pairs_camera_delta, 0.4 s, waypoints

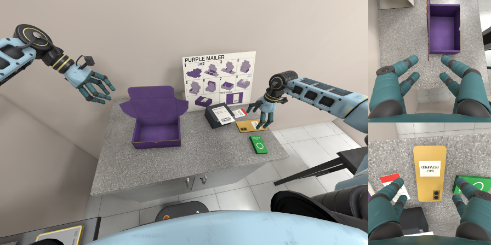R 377 -22 641, 0 61 79, 13 78 -61, 92, tips 19 -54 131, 19 54 131, -19 54 131, -19 -54 131. L -317 -115 503, 50 50 71, 8 79 -61, 39, tips 19 28 131, 19 -28 131, -19 -28 131, -19 28 131. Base. Camera 565, 0 -61 -79

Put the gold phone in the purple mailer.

R: position x=+0 y=+36 z=+44 rotation rx=+0.3 ry=+0.0 rz=+0.1 grip=+1 thumb thumb_x=+0 thumb_y=+0 thumb_z=+1 index index_x=+0 index_y=+1 index_z=+0 middle middle_x=+0 middle_y=+0 middle_z=+0 ring ring_x=+0 ring_y=+0 ring_z=+0 | L: position x=+0 y=+0 z=+0 rotation rx=-0.1 ry=+0.0 rz=+0.0 grip=-1 thumb thumb_x=+0 thumb_y=+0 thumb_z=+0 index index_x=+0 index_y=+0 index_z=+1 middle middle_x=+0 middle_y=+0 middle_z=+0 ring ring_x=+0 ring_y=+0 ring_z=+1 | base forward=+0 left=+0 turn_left=+0.0
